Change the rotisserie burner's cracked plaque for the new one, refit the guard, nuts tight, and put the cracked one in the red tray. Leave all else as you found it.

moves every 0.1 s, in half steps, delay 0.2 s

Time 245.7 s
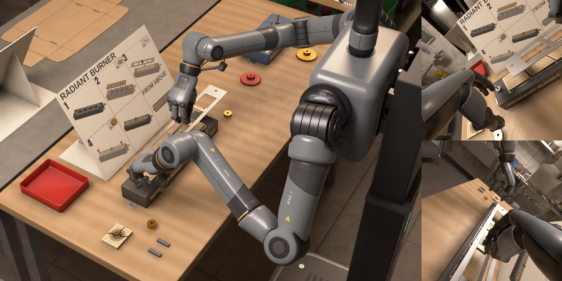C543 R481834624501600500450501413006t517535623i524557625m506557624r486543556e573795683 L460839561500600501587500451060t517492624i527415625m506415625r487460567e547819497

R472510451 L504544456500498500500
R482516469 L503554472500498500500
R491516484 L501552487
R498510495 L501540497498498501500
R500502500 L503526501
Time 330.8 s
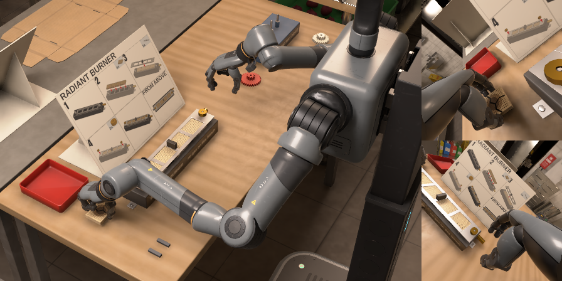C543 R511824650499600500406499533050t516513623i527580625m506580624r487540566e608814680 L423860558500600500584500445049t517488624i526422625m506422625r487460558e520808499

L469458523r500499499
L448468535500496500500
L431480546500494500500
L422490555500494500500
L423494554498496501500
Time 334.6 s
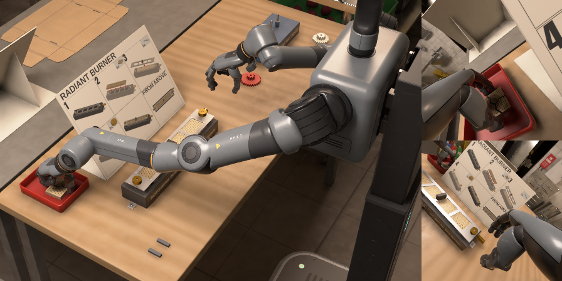C543 R511824651499600500406499533050t516513623i527580625m506580624r487540566e608814680 L390860581500600500589500454066t516495623i527413625m506412625r487458560e494793543

L506444495r500500503
L514438492
L529446481r500500501
L541456473i500501500
L549470467
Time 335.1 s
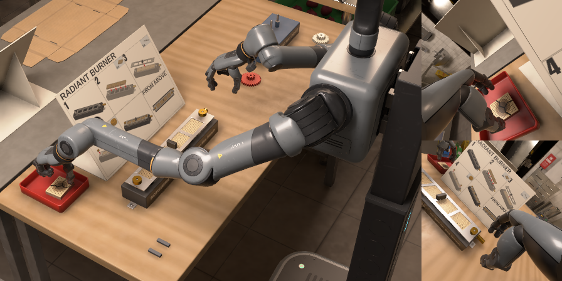C543 R511824651499600500406499533050t516513623i527580625m506580624r487540566e608814680 L392847580499600500589500454067t517495623i527412625m506412625r487460566e496796531

L552482465
L550494469
L541498475e526510451
L530500480
L522502486
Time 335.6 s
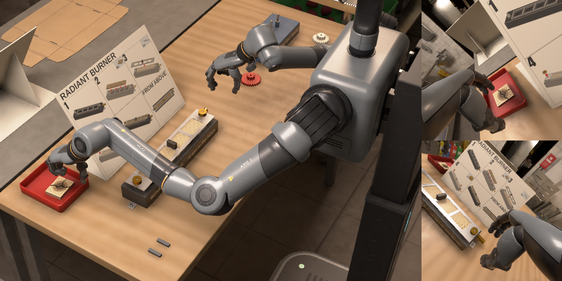C543 R511824650499600500406499533050t516513623i527580625m506580624r487540566e608814680 L404841572499600499589501454067t517495623i527412625m506412625r487460566e503802517

L512502492
hold
hold
hold
hold
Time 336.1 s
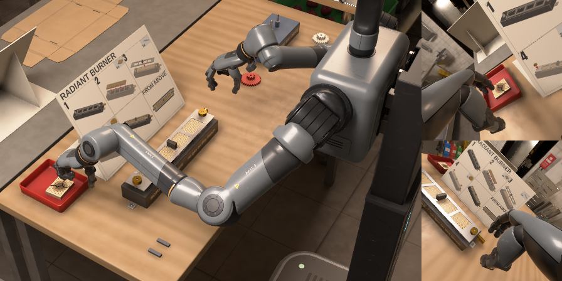C543 R511824650499600500406499533050t516513623i527580625m506580624r487540566e608814680 L409841569500600500589500454066t517495623i527412625m506412625r487460566e507803511

L502500499
hold
hold
hold
hold
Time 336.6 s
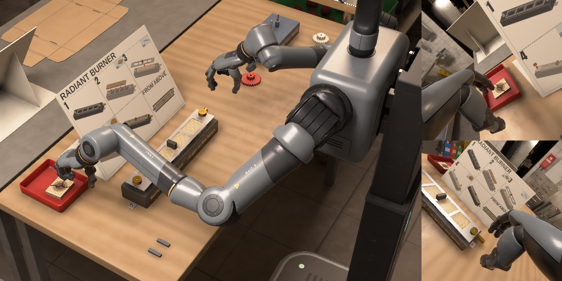C543 R511824650499600500406499533050t516513623i527580625m506580624r487540566e608814680 L409841569500600500589500454066t517495623i527412625m506412625r487460566e507803511

hold
hold
hold
hold
hold
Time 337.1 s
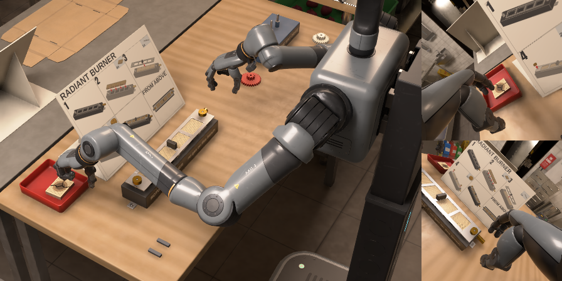C543 R511824651499600500406499533050t516513623i527580625m506580624r487540566e608814680 L409841569500600500589500454066t517495623i527412625m506412625r487460566e507803511

done
